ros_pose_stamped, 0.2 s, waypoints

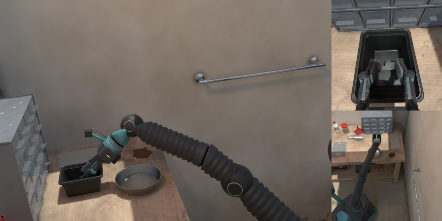R 795 299 940, 55 54 -64, 70 -71 0, 41. Camera -81 1003 1584, 55 -75 -38, -83 -56 -9
pose: {position: {x: 0.7946, y: 0.2990, z: 0.9399}, orientation: {x: -0.838, y: -0.345, z: -0.392, w: 0.161}}
gripper: {position: 0.0414}

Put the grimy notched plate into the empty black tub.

pose: {position: {x: 0.8048, y: 0.3099, z: 0.9167}, orientation: {x: -0.841, y: -0.346, z: -0.385, w: 0.158}}
gripper: {position: 0.0516}
